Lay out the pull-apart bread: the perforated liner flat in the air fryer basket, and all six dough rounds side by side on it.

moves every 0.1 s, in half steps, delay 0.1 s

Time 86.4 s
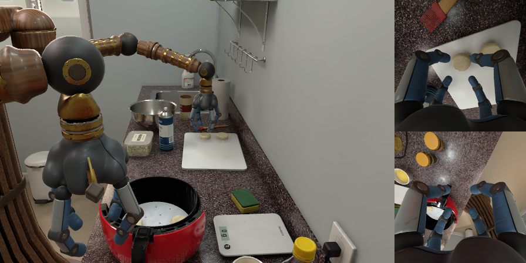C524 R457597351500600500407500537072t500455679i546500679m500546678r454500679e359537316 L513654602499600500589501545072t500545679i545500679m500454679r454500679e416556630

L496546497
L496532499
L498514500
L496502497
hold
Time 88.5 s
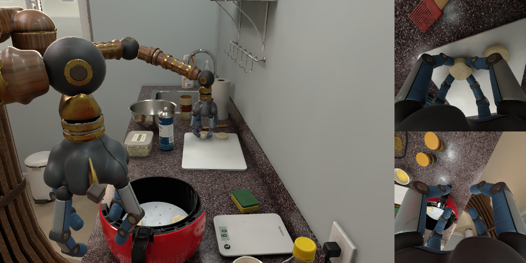C524 R457597351500600500407500537072t500455679i546500679m500546678r454500679e359537316 L513657601500600500589500545047t500534679i534500679m500467679r466500679e415557630

L496440489e503466496
L494442487
L496452487
L497470491
hold
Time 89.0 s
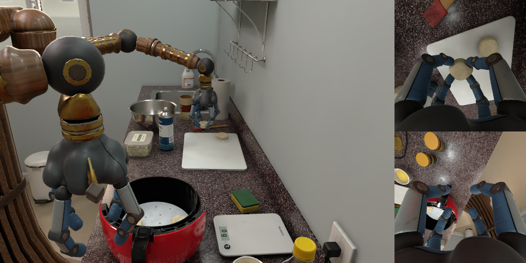C524 R457597351500600500407500537072t500455679i546500679m500546678r454500679e359538316 L512643598501600501589499545047t500533679i534500679m500467679r466500679e415550630

hold
hold
L493476479
L487450455502498500500e507470491
L482434435504494499500e515452484
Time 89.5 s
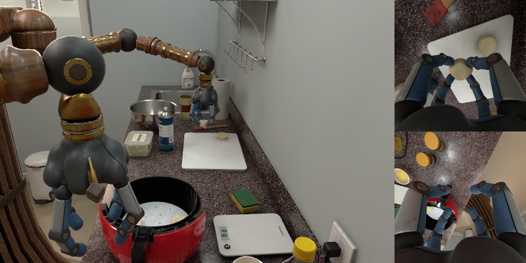C524 R457597352500600500407500537072t500455679i546500679m500546678r454500679e359538316 L512640595500600500589500546046t500533679i534500679m500467679r466500679e415547630

L478430418507490497500e515446480
L478436408509488497500e520450475
L476446403509488497500e527452468
L475460397509488497500e536460461
L474470393509486495500e541468456
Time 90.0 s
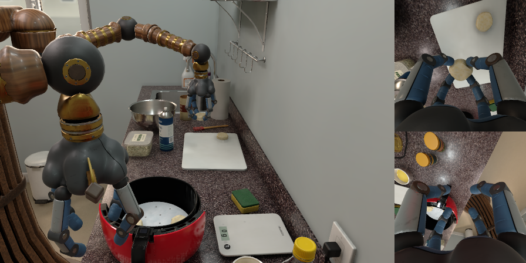C524 R457597351500600500407500537072t500455679i546500679m500546678r454500679e359537316 L506624572503600508584493554046t500533679i534500679m500467679r466500679e419532623

L472482391509486495500e548474449
L472490391509486495500e553478441
L472496391509484493500e557480434
L472498391509484493500e560484426
L472498391511484494500e563488419
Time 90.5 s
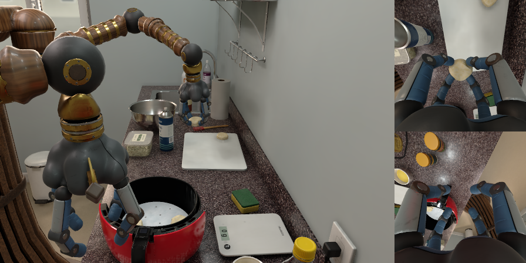C524 R457597351500600500407500537072t500455679i546500679m500546678r454500679e359538316 L499621543507598518575482564046t500533679i534500679m500467679r466500679e432525607

L472498391511484492500e562492412
L472500391509484491500e559492404
L472498391509484491500e558498398
L472498391509486491500e555500391
L472500391510486489500e550502384
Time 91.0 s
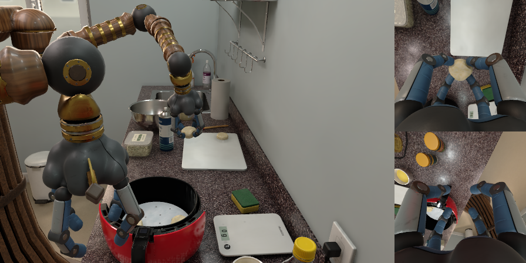C524 R457597351500600500407500537072t500455679i546500679m500546678r454500679e359537316 L492621513512595530562470572046t500533679i534500679m500467679r466500679e447522581

L472500393510484489500e544506381
L472498393510484489500e539512378
L474498393508486489500e531514375
L474500393508488489500e523516374
L471500395507488491500e517520375
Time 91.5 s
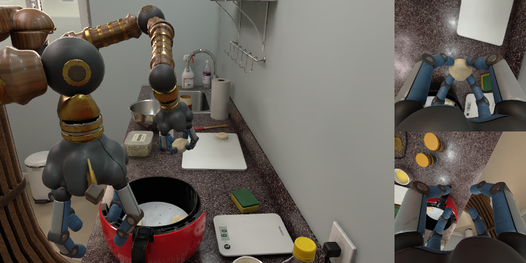C524 R457597351500600500407500537072t500455679i546500679m500546678r454500679e359537316 L486621483516590541548457577046t500533679i534500679m500467679r467500679e456524548

L472498393507488491500e509520374
L473500395506490489500e501522373
L473506395506490489500e495528376
L475522399505492491500e490538379
L477544410503494492500e489552387
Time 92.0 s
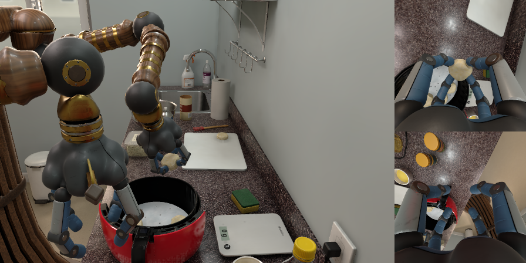C524 R457597351500600500407500537072t500455679i546500679m500546678r454500679e359537316 L479622453519585549535448578046t500533679i534500679m500467679r467500679e456530515

L486570435501496494500e493566414
L493592465e497568443
L499600494e503570470
L504594513e505562491
L505574519e505548495
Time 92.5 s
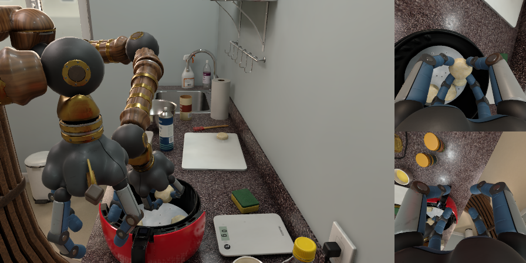C524 R457597351500600500407500537072t500455679i546500679m500546678r454500679e359537316 L476644441520583551531445578046t500533679i534500679m500467679r467500679e455546502

L502550514498500500500
L499524508t500502500i502500500m500498500r499500500
Lt500506500i506500500m500493500r494500500
Lt500509500i509500500m500490500r491500500
L499496504500500500500
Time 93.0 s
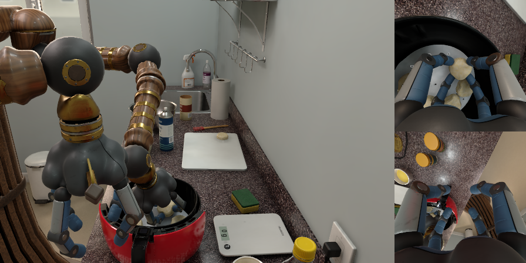C524 R457597351500600500407500537072t500455679i546500679m500546678r454500679e359537316 L477654443520584551531445578053t500537679i537500679m500464679r464500679e456550502

L499498504
hold
hold
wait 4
L499498506
hold
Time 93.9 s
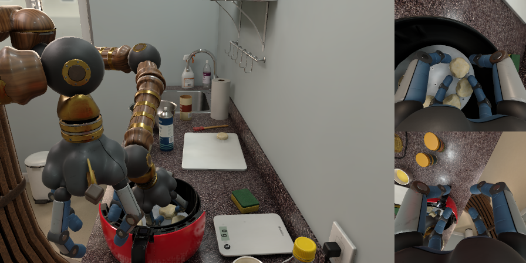C524 R457597351500600500407500537072t500455679i546500679m500546678r454500679e359537316 L477654443520584551531445578065t500542679i543500679m500457679r458500679e456550502

hold
hold
L495478493
L490454484
L489428480e491464482
